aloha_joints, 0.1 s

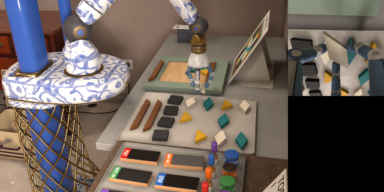R joints -35 44 -25 105 29 37 21, 505 124 875, 1 0 -100, 88 -48 1, 41, tips 0 -27 146, 27 16 147, -24 14 146. Torso joints 586. Base. Camera 718 -1303 1594, -27 84 -46, 96 27 -7
[-0.615, 0.774, -0.443, 1.830, 0.513, 0.645, 0.371, 0.29, 0.000, -0.027, 0.146, 0.027, 0.016, 0.147, -0.024, 0.014, 0.146, 0.586, 0.000, 0.000, 0.000]

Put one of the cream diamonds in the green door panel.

[-0.716, 0.775, -0.398, 1.804, 0.456, 0.647, 0.363, 0.19, 0.000, -0.025, 0.145, 0.021, 0.012, 0.145, -0.020, 0.012, 0.145, 0.586, 0.000, 0.000, 0.000]
